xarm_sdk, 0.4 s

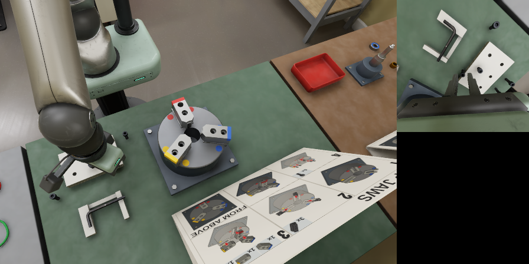R 460 -70 57, 0 0 -100, -77 -63 0, 22. Base. Camera 692 3 618, -36 27 -89, 45 89 9
arm.set_servo_cartesian([460.3, -69.8, 56.6, -180.0, 0.1, -50.7])
arm.set_gripper_position(169)
base.move(0.0, 0.0, 0.0)

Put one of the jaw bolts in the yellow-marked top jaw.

arm.set_servo_cartesian([460.0, -69.4, 51.5, -180.0, 0.1, -50.6])
base.move(0.0, 0.1, 0.0)
